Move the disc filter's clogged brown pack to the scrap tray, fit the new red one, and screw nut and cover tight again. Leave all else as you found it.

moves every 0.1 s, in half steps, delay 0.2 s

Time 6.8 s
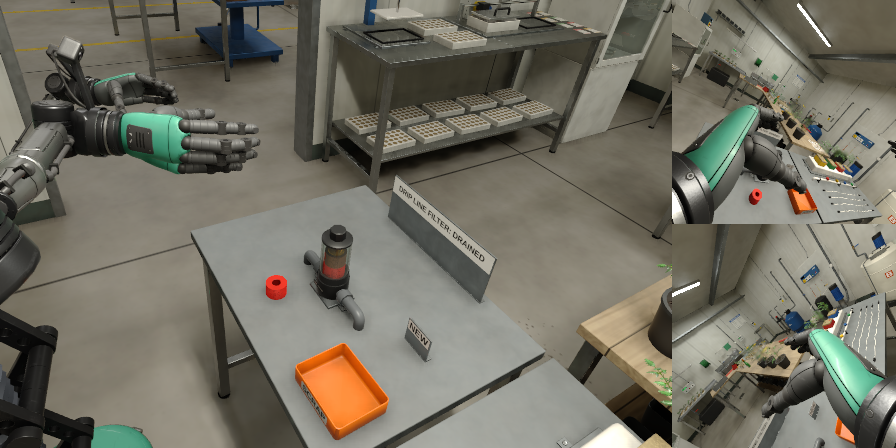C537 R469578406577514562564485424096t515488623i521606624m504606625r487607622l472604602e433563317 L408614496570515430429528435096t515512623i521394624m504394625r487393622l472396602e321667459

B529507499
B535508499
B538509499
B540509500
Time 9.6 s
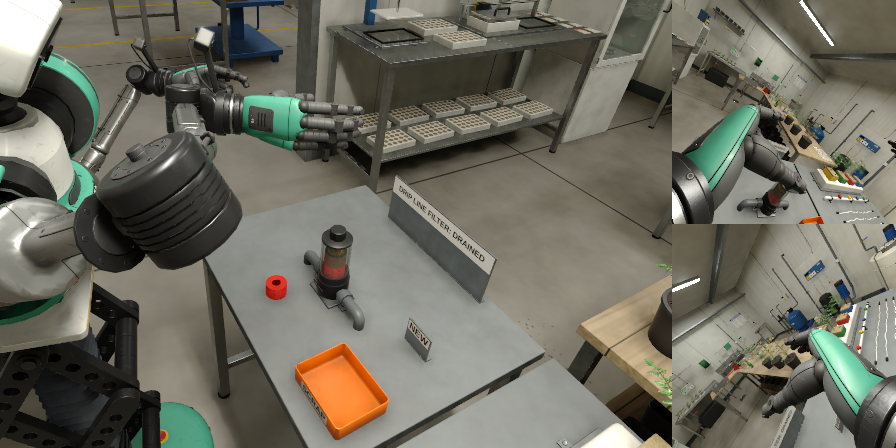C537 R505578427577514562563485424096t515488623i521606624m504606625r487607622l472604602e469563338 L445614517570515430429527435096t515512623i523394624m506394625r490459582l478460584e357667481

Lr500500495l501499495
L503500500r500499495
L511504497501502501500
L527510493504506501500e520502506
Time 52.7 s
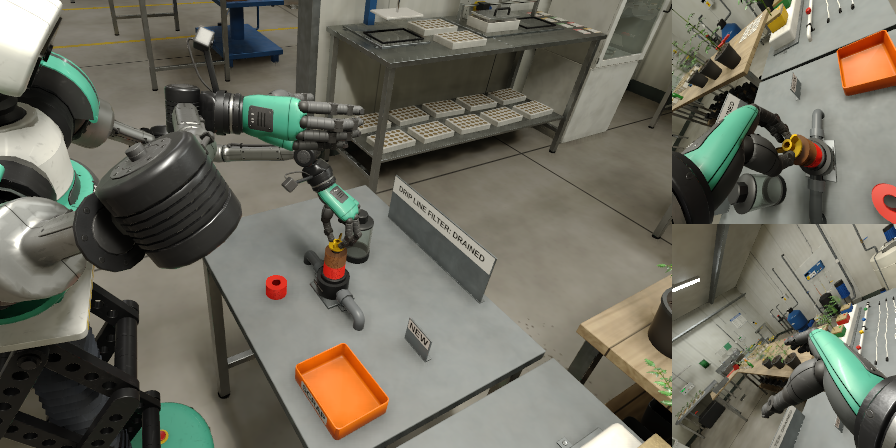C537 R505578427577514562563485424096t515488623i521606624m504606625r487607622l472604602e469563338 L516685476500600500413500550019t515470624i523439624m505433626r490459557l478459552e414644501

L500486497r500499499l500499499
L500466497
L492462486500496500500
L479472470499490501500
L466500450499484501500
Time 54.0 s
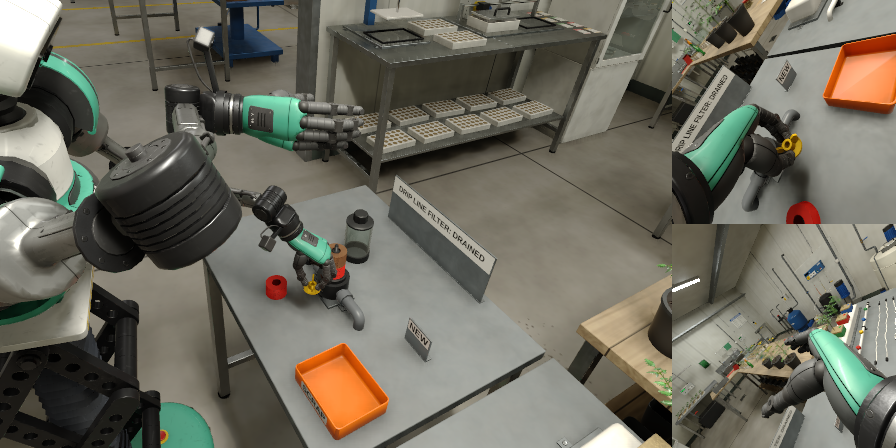C537 R505578427577514562563485424096t515488623i521606624m504606625r487607622l472604602e469563338 L501702451500600500400500510019t516469623i523439624m506433626r490458556l478458551e401659492

L497562497500490500500
L500538500
L500520500t501487496m500509496r500499500
L499508501t501490497i500501500m500507497r500500501l501501501
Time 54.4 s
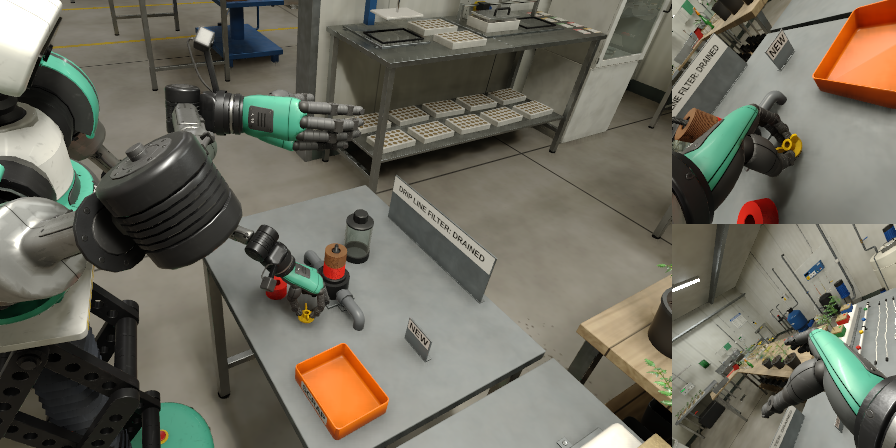C537 R505578427577514562563485424096t515488623i521606624m504606625r487607622l472604602e469563338 L499720449500600500400500495019t516469623i523438624m506433626r490458556l478458551e399663485

Lt500498499i500496500m501502498r500500503l501502503
Lt500506501i500491501m501497499r500502508l501503506
L501494501t499509501i500491501m501496499r500502505l500501505
Lr500501503l500501503
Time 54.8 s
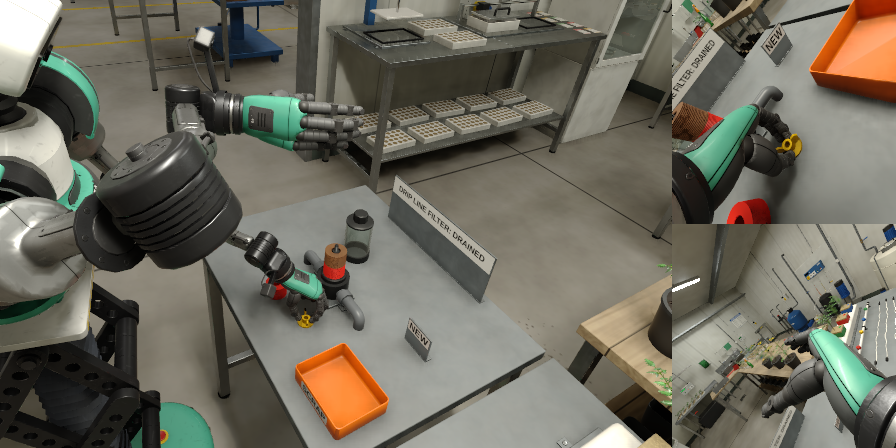C537 R505578427577514562563485424096t515488623i521606624m504606625r487607622l472604602e469563338 L499723448500600500400500495019t516469623i523438624m506432626r490458557l478459552e398663484

Lr500500502l500500502
Lt500501500r500500502
Lr500500502l501500502
Lr500500502
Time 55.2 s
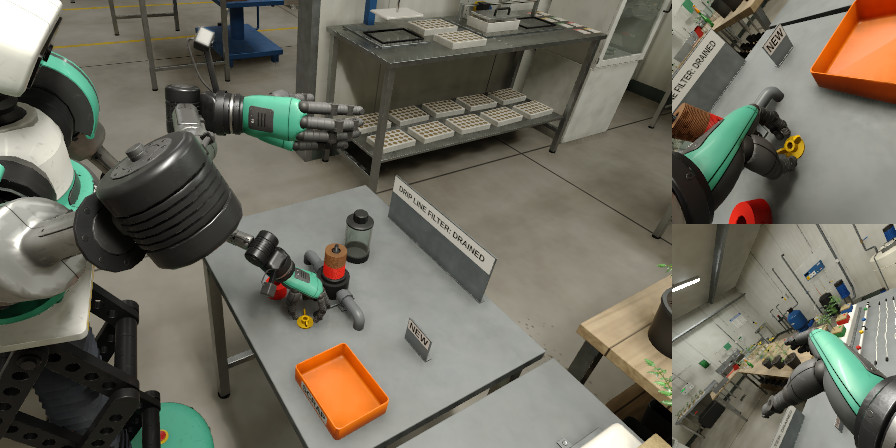C537 R505578427577514562563485424096t515488623i521606624m504606625r487607622l472604602e469563338 L499723449500600500400500495034t515478624i523429625m507428625r490459563l478461557e399663484

L499486499
L499468499t500502500i500498500m500499500l500500501
L500446503497492500500t500507500i500492500m500493500
L501428504494480497500t500513500i500487500m500488500
L503412511487462493500t500516500i500484500m500484500
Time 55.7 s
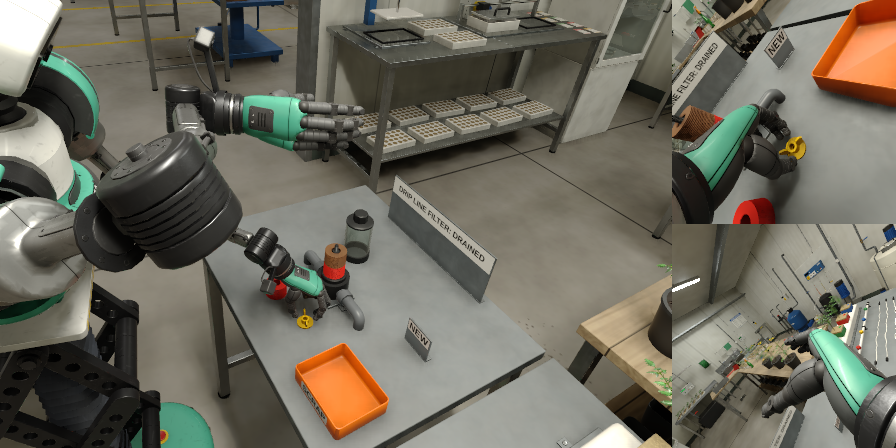C537 R505578427577514562563485424096t515488623i521606624m504606625r487607622l472604602e469563338 L499719448500600500400500495035t515478624i523429625m507428625r490459566l479461559e398663485

L507404519480446488500t500513500i500488500m500488500e495506489
L511406528480436485500
L516414534483434483500
L519424540485432479500e512504472
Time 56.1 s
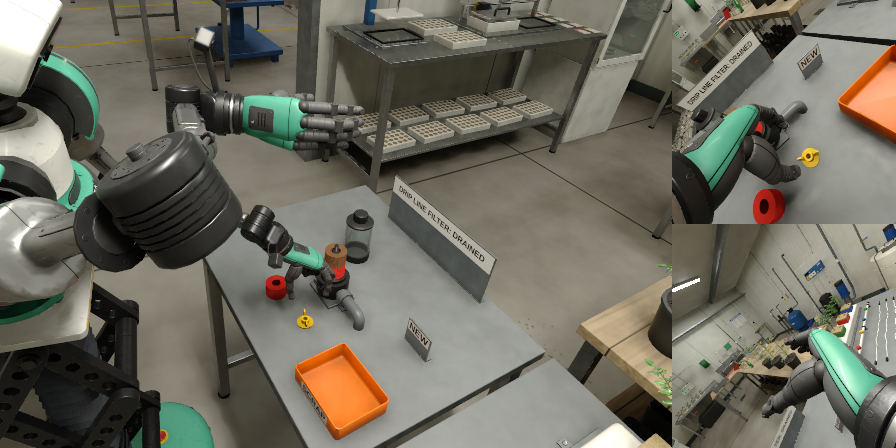C537 R505578427577514562563485424096t515488623i521606624m504606625r487607622l472604602e469563338 L500701451507599491405504469067t514494624i523412625m507412625r490459566l479461560e397664484

L523432544488432479500e524494488
L529440553491434476500e538484505
L536448560493434476500e547478508
L537468562496442479500e545474509
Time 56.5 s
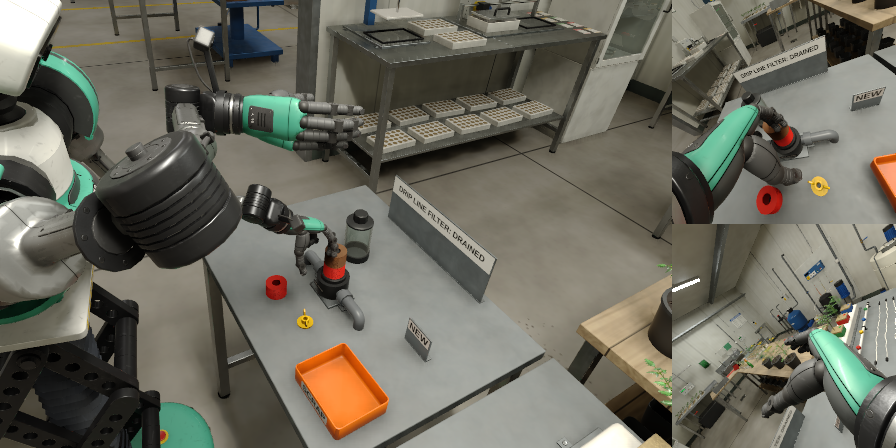C537 R505578427577514562563485424096t515488623i521606624m504606625r487607622l472604602e469563338 L505684459527595488433510426072t514497624i523410625m507410625r490459566l479461560e400664479

L534490556500456483500e537476509
L525516540502470487500e524482513
L512534521502480493500e511492506
L503530509500488497500
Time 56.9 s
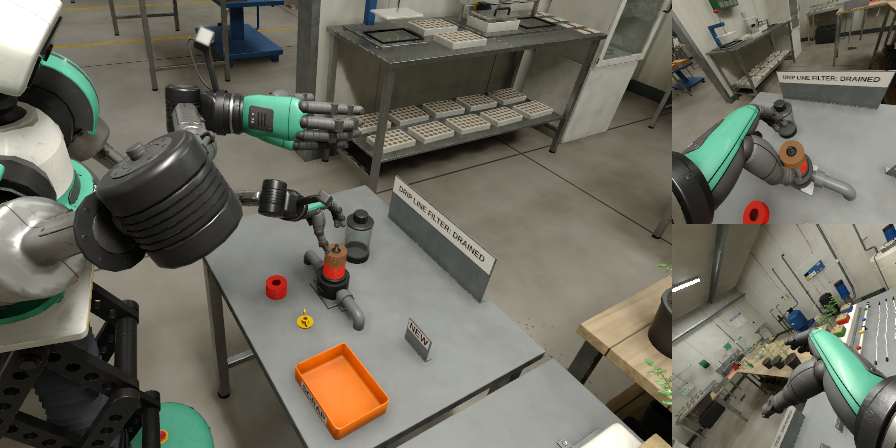C537 R505578427577514562563485424096t515488623i521606624m504606625r487607622l472604602e469563338 L514677472545589500471515406072t514497624i523410625m507410625r490459566l479461560e408659481

hold
hold
hold
hold
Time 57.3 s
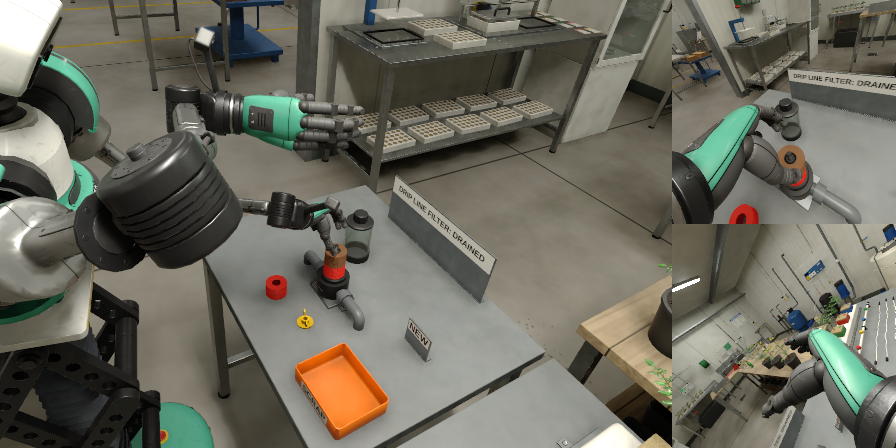C537 R505578427577514562563485424096t515488623i521606624m504606625r487607622l472604602e469563338 L515682475548587505481516403072t514497624i523410625m507410625r490459566l479461560e410659482

L500514500
L500530500
L499542499
L497544497t501497500i500504500m500503500
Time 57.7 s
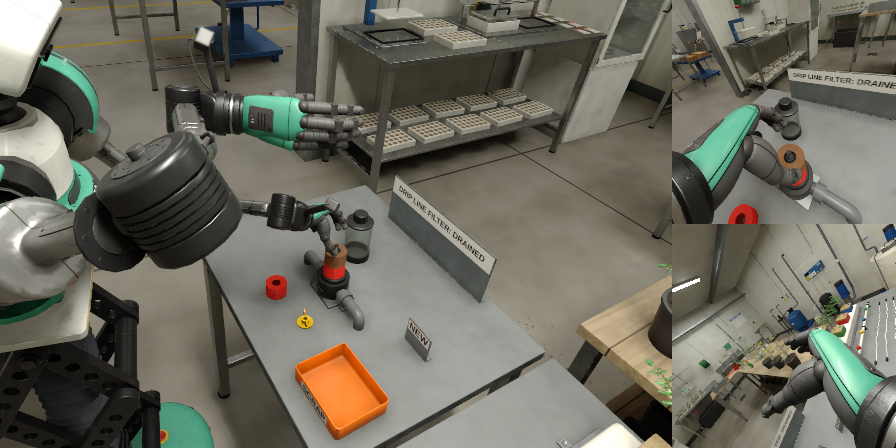C537 R505578427577514562563485424096t515488623i521606624m504606625r487607622l472604602e469563338 L515684475548588505481516403072t514497624i523410625m507410625r490459566l479461560e410659481

L497538497t501491500i500509500m500509500
L499528499t500488500i500513500m500512500
L500518500t500488500i500511500m500512500
L500508500t500496500i500502500m499502500
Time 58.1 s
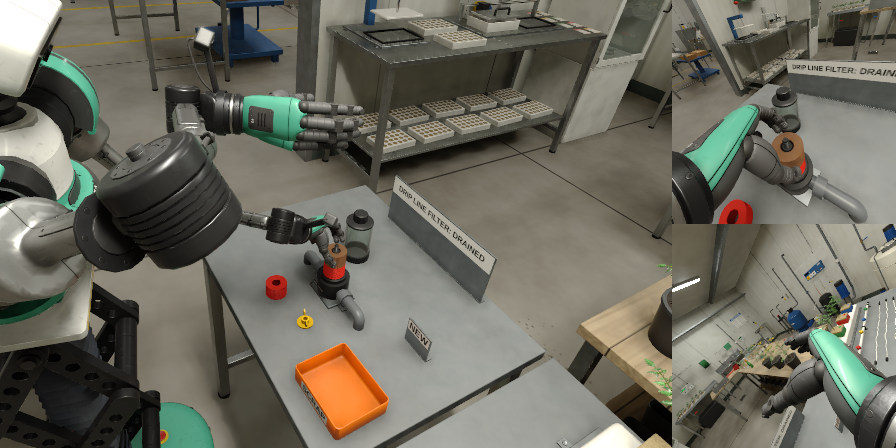C537 R505578427577514562563485424096t515488623i521606624m504606625r487607622l472604602e469563338 L515692475548588505481516403061t515492624i523416625m507416625r490459566l479461560e408660480

Lt501483498i499507500m499506499r500500498l500500498
Lt502467492i499515497m499513496r500500497l501500497
Lt503459487i498521496m500518494
Lt503462489i498520496r500500497l501499497
